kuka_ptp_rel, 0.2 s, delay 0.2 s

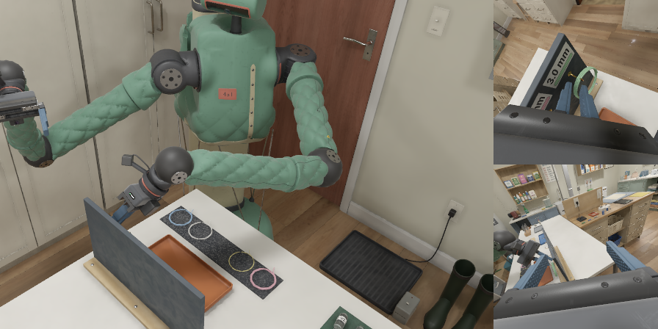R joints 3 58 49 123 -102 72 2, 585 -662 1183, 95 18 -24, 17 -98 -3, 110. L joints 80 -7 -67 77 -98 68 -59, 732 -464 1011, -1 -69 -73, -68 54 -50, 16. Torso joints 532. Camera 1564 -424 1799, -76 25 -60, 26 96 8

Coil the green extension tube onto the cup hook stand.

L: PTP_REL {A1 0.35, A2 2.59, A3 1.65, A4 3.68, A5 0.66, A6 1.98, A7 1.34}
